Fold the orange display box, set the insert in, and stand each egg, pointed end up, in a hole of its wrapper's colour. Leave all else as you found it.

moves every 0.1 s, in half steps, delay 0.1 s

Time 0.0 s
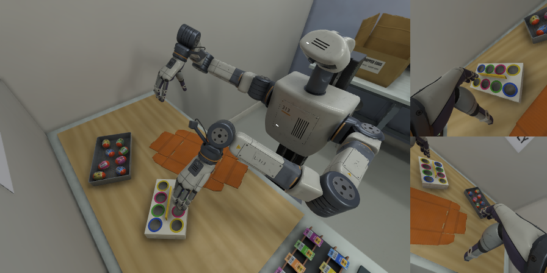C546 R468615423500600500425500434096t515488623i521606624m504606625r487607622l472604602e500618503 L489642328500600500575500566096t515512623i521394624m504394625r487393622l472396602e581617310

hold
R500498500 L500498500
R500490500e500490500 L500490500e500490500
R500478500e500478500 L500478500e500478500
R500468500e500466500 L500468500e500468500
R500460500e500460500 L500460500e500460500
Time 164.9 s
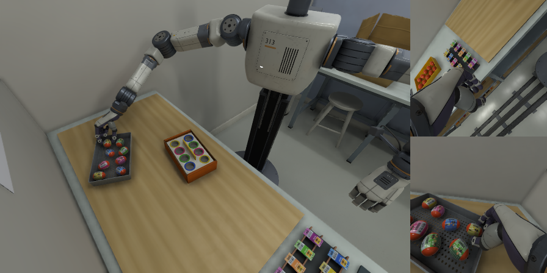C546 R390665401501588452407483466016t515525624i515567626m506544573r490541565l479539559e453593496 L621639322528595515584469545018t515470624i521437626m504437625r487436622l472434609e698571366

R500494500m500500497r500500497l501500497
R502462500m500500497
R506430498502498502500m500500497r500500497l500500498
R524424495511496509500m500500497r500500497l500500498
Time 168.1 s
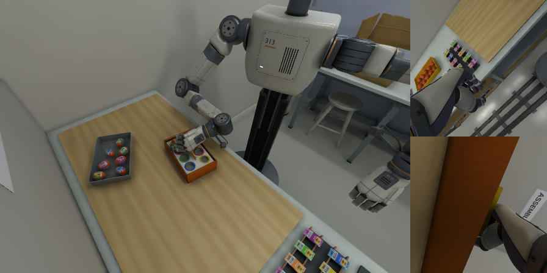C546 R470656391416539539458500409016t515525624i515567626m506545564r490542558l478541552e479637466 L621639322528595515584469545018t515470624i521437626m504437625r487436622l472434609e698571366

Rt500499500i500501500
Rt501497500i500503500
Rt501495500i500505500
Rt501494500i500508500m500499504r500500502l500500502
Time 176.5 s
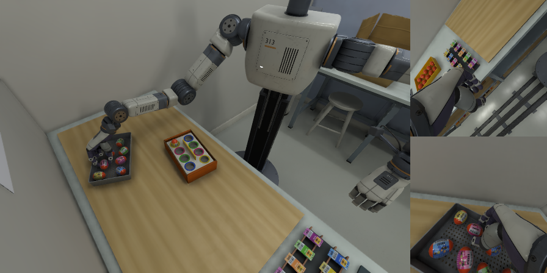C546 R397665371511594468405500468017t515525624i515568626m507545564r490542558l478541552e476631450 L621639322528595515584469545018t515470624i521437626m504437625r487436622l472434609e698571366

Rt500497500i500503500r500499500
Rt500495500i500505500
Rt500494500i500507500m500499504r500500503l500499502
Rt500497500i500505500m500500506r500500504l501497503
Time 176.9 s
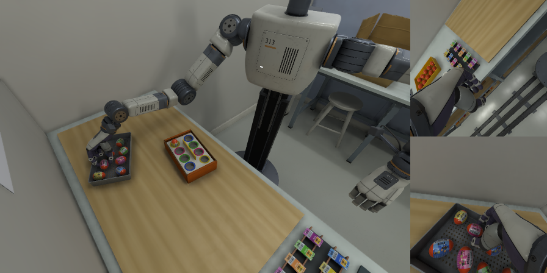C546 R397664371511594468405500468021t515522625i515571626m507545564r490541558l478541552e476631450 L621639322528595515584469545018t515470624i521437626m504437625r487436622l472434609e698571366

Rm500500506l501498504
Ri500500499m499500506r500500502l501498503
Rr500500502l500500502
Ri500499500r500500502l500500502
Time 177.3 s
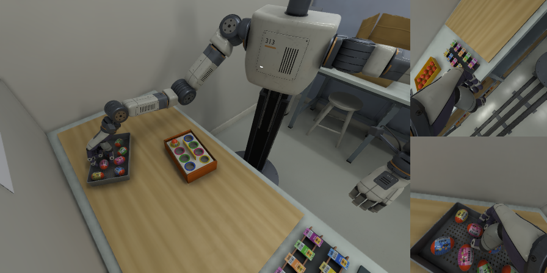C546 R397664371511594468405500468026t515519625i515575626m507544571r490541562l479539556e476631450 L621639322528595515584469545018t515470624i521437626m504437625r487436622l472434609e698571366

Rr500500502
R500496500m500500501r500500502l501500502
R500474498r500500502
R500452500
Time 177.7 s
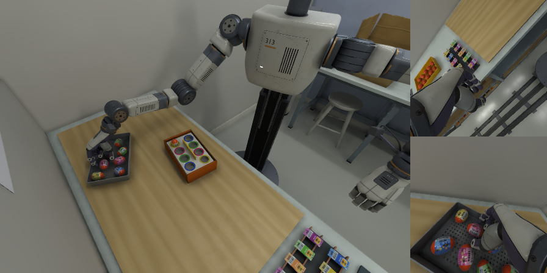C546 R397664371511594468405500468026t515519625i515575626m506544573r490541564l479539558e476631450 L621639322528595515584469545018t515470624i521437626m504437625r487436622l472434609e698571366

R500440500r500499501
R500442500
R500462500500498498500
hold
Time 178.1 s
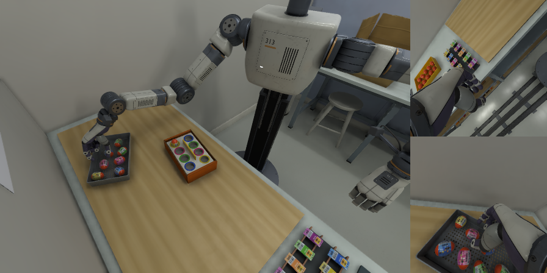C546 R397653371510594468405500469026t515519625i515575626m506544574r490540566l479539559e474629450 L621639322528595515584469545018t515470624i521437626m504437625r487436622l472434609e698571366

hold
hold
R502500496517504511500
R505500490533508520500
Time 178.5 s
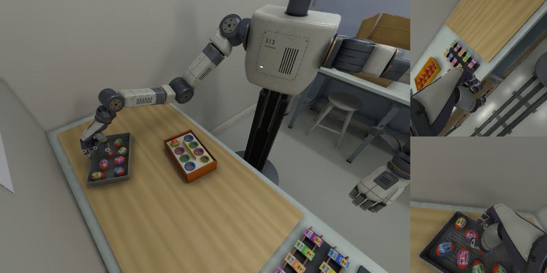C546 R397651371511594468405500468026t515519625i515575626m506544574r490540566l479539559e473628449 L621639322528595515584469545018t515470624i521437626m504437625r487436622l472434609e698571366

R507498486544508526500
R507500486544508526500
R505500488544508526500
R505502490544508526500
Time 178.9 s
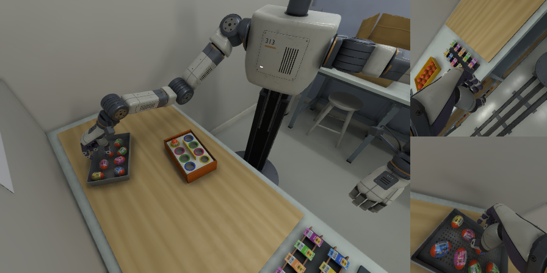C546 R398652370495600494404493472026t515519625i515575626m506544574r490540566l479539559e473626444 L621639322528595515584469545018t515470624i521437626m504437625r487436622l472434609e698571366

R505500490539508524500
R505500490533508520500
R504500492525506515500
R502502496515502509500
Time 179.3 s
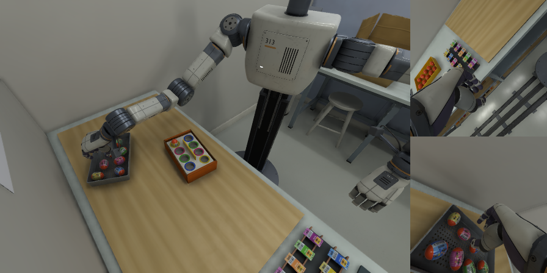C546 R398652369479595522405485475026t515519625i515575626m506544574r490540566l479539559e474622435 L621639322528595515584469545018t515470624i521437626m504437625r487436622l472434609e698571366

R500502500506500504500
hold
R500500500
hold
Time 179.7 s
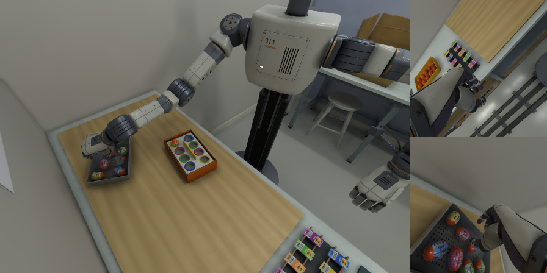C546 R398652369475592529405483474026t515519625i515575626m506544574r490540566l479539559e475620433 L621639322528595515584469545018t515470624i521437626m504437625r487436622l472434609e698571366

R500502500
R500518500
R498534502
R498542502
R498540500
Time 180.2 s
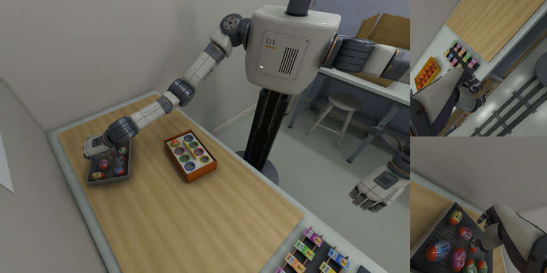C546 R398655369475593529405483474026t515519625i515575626m506544574r490540566l479539559e475621433 L621639322528595515584469545018t515470624i521437626m504437625r487436622l472434609e698571366

R500542500
R500540500t500506500i500494500
R500524502
R500508500i500494500
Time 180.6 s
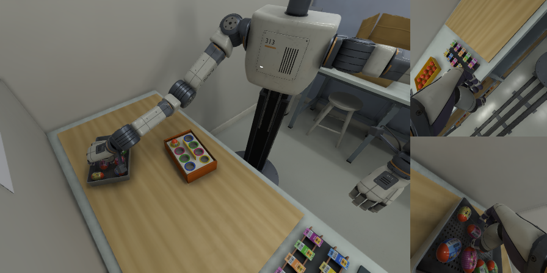C546 R398664369475592529405483474024t515520625i515574626m506544574r490540566l479539559e477622433 L621639322528595515584469545018t515470624i521437626m504437625r487436622l472434609e698571366

Rt500505500i500493500
Rt500505500
Rt500503499i500495499
Rt501507498i501492497m500500497r500501498l500501498
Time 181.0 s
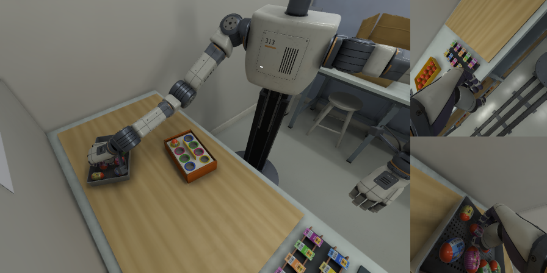C546 R398665369475593529405483474017t515525625i515569626m506544574r490540566l479539559e477622433 L621639322528595515584469545018t515470624i521437626m504437625r487436622l472434609e698571366

Rr500500497l500500497
Rt501510498i501491498m500500497r500500497
Rm500500497r500500497l501500497
R500494500
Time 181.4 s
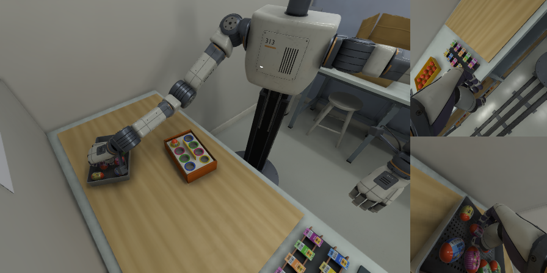C546 R398665369475593529405483474016t515525624i515568625m506544571r490540563l479539557e477622433 L621639322528595515584469545018t515470624i521437626m504437625r487436622l472434609e698571366

R500464500500496500500t500509498m500500497r500500497l501501498
R500436502500490500500e481498523
R502440504500474500500m500500497r500501497l500501498
R504466506500458500500
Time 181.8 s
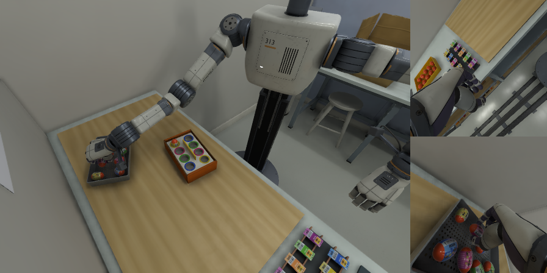C546 R398658369474593528406482471016t515525624i515568626m506544568r490540560l479540554e475622435 L621639322528595515584469545018t515470624i521437626m504437625r487436622l472434609e698571366

R504488506500448500500m500500497
R502496506500442500500m500501498r499501499l500501499
R502500506500440498500
R502500506500440498500
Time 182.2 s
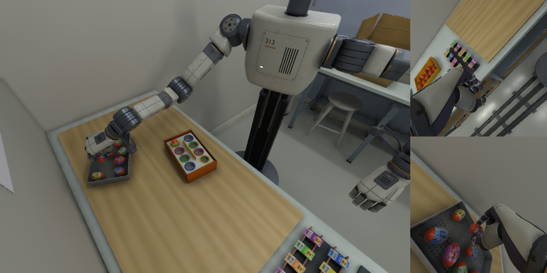C546 R398653369466592518421483441016t515525624i515568626m506544565r490541558l479541553e472626448 L621639322528595515584469545018t515470624i521437626m504437625r487436622l472434609e698571366

R502500506498438500500
R502502506498438500500
R502500508500438498500
R500502506500442498500
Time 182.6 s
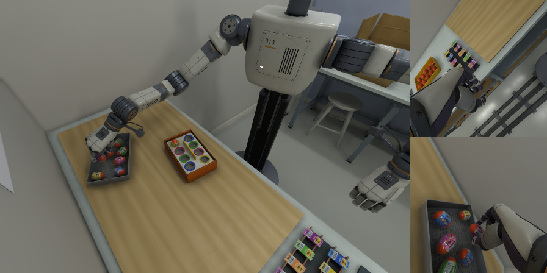C546 R399653370462592502454483413016t515525624i515568626m506545564r490542558l478541552e467625462 L621639322528595515584469545018t515470624i521437626m504437625r487436622l472434609e698571366

R500508506498450498500
R500518504498462498500
R500530502500478500500
R498538500
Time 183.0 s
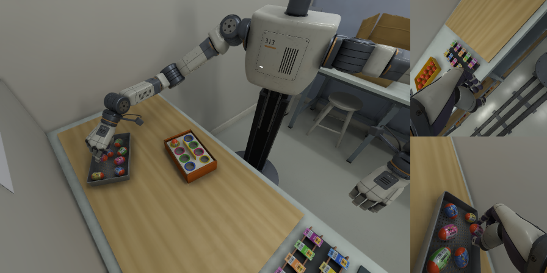C546 R400655370464593488488483402016t515525624i515568626m506545564r490542558l478541552e462620468 L621639322528595515584469545018t515470624i521437626m504437625r487436622l472434609e698571366

R500544500
R500542500
R500528500
Rt500506499i501493499
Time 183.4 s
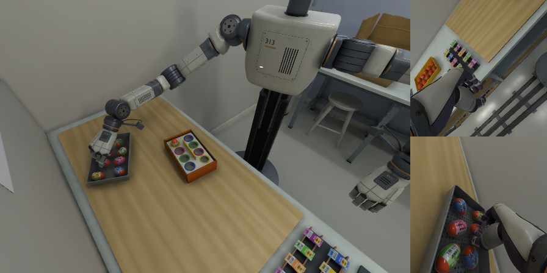C546 R399663370464592487491483402016t515525624i515568626m506545564r490542558l478541552e463621467 L621639322528595515584469545018t515470624i521437626m504437625r487436622l472434609e698571366

Rt500502500i500498500
Rt500499500i500501500
Rt500497500i500503500
Rt500495500i500505500
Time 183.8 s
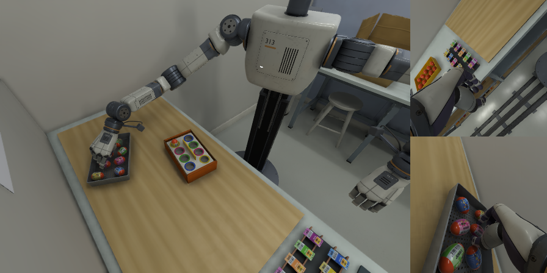C546 R399665370464592487491483402018t515524625i515569626m506545564r490542558l478541552e464622467 L621639322528595515584469545018t515470624i521437626m504437625r487436622l472434609e698571366

Rt500494500i500506500m500500502r500500502l500498502
Rt500497500m500499507l501498503
Rm500498508r500499506l500498506
Ri500500499m500499507
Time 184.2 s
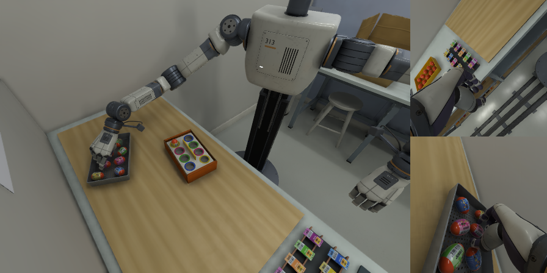C546 R399665370464592487491483402026t514519625i515575626m506544567r490541559l478540554e464622467 L621639322528595515584469545018t515470624i521437626m504437625r487436622l472434609e698571366

Rr500499505l500500503
Rr500500502l501500502
Rr500500502
R500496500m500500501
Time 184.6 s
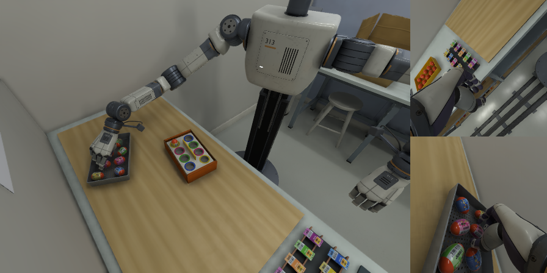C546 R399665370464592487491483402026t514519624i515575625m506543573r490540565l478539559e464622467 L621639322528595515584469545018t515470624i521437626m504437625r487436622l472434609e698571366

R500476500
R500452500
R500438500
R500442500
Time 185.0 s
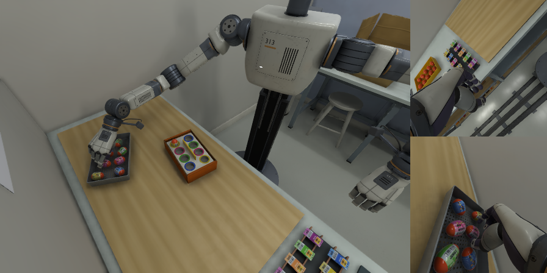C546 R399660370464592487491483402025t514519625i515575625m506543574r490540566l479539559e463620468 L621639322528595515584469545018t515470624i521437626m504437625r487436622l472434609e698571366

R498462500
hold
R500500500
R500500500
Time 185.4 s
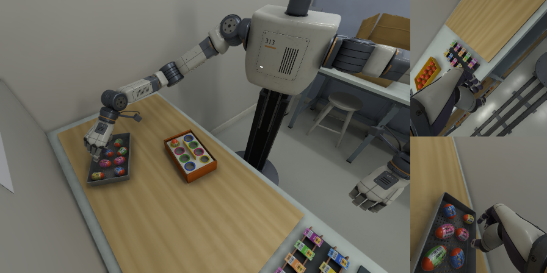C546 R399652370464592487491483402025t514519625i515575625m506543574r490540566l479539559e461618469 L621639322528595515584469545018t515470624i521437626m504437625r487436622l472434609e698571366

R500500500500500502500
R504502500507500520500
R508506498516502539500
R510506495519502551500
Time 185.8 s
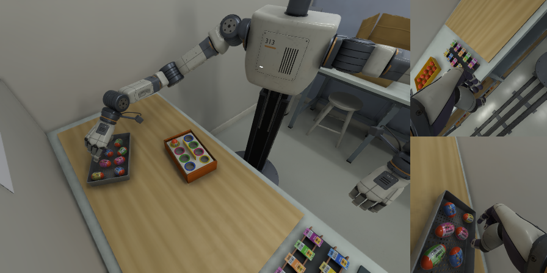C546 R399652370456589490492486401025t514519625i515575625m506543574r490540566l479539559e461618469 L621639322528595515584469545018t515470624i521437626m504437625r487436622l472434609e698571366

R510504493519502551500
R510506493519502547500
R506504496514502541500
R502504498510502529500
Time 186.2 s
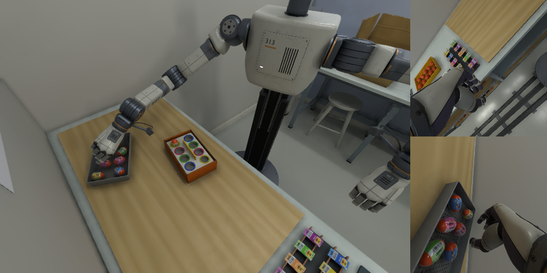C546 R400652370428569502494497400025t514519624i515575625m506543574r490540566l479539559e464623469 L621639322528595515584469545018t515470624i521437626m504437625r487436622l472434609e698571366

R502502500507500518500
hold
R500500500
hold
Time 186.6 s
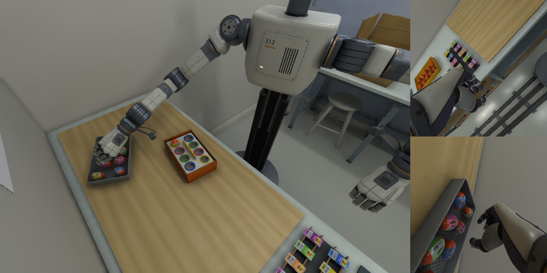C546 R400652370421561505494500400025t514519625i515575625m506543574r490540566l479539559e466625469 L621639322528595515584469545018t515470624i521437626m504437625r487436622l472434609e698571366

hold
R500518500
R498534500
R498544498
R498542498500500502500
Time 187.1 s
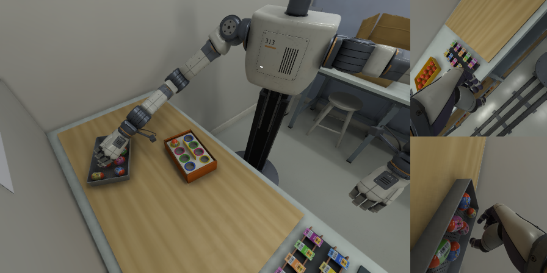C546 R400656370421561505494500400025t514519624i515575625m506543574r490540566l479539559e467626468 L621639322528595515584469545018t515470624i521437626m504437625r487436622l472434609e698571366

R498542500
R498540500t500506500i500495501
R498524498i500489501
Ri500490500
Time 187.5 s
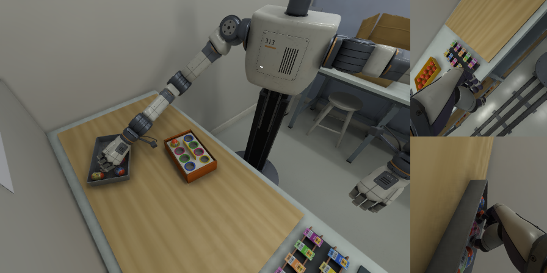C546 R399665369420560505494500400022t514522625i515573626m506543574r490540566l479539559e470629467 L621639322528595515584469545018t515470624i521437626m504437625r487436622l472434609e698571366

R500500500t500505500
Rt501504499i501495499
Rt501509498i501492498m500500497r500500497l500501498
Rl501500497
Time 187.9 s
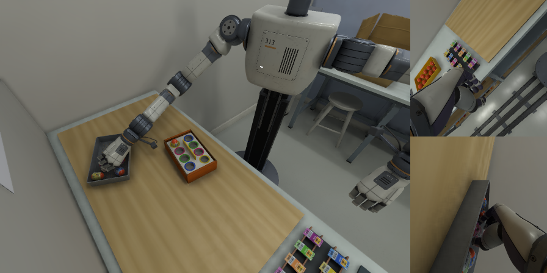C546 R399665369420560505494500400017t515523625i515568626m506543574r490540566l479539559e470629466 L621639322528595515584469545018t515470624i521437626m504437625r487436622l472434609e698571366

Rt501509498i501490498m500500497r500500497l501500497
R500494500m500500497r500500497l501500497
R502462500m500500497r500500497
R504430500500502496500
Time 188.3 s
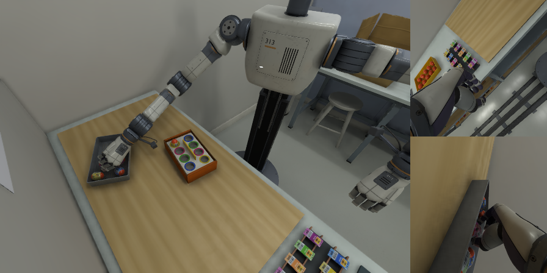C546 R400664369420560505494500400017t515524624i515567626m506543570r490540562l479539556e470629466 L621639322528595515584469545018t515470624i521437626m504437625r487436622l472434609e698571366

R518424503497502486500m500500497r500501497l500501498
R541440508497502474500
R563460514494504458500t500508499m500500497
R581474515493504444500m500501498r500501498l500501499
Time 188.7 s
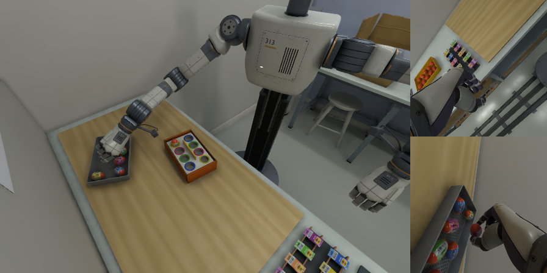C546 R406651370428570505493499400017t515524624i515567626m507543567r490541559l479540553e466625469 L621639322528595515584469545018t515470624i521437626m504437625r487436622l472434609e698571366

R589484517492504436500
R591486517492504436500
R591488519490506434500
R591492519490506434500
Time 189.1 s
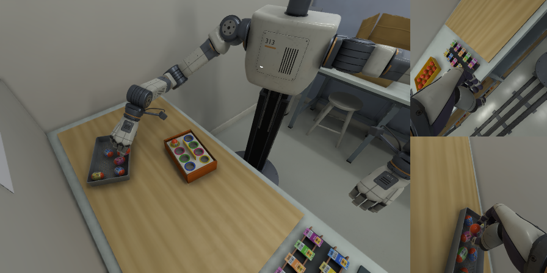C546 R425648374464593501489497401018t515523625i515567626m507544565r490542558l478541552e465624473 L621639322528595515584469545018t515470624i521437626m504437625r487436622l472434609e698571366

R591492519492506434500
R591494519492504434500
R591494517490504434500
R591496519490506434500
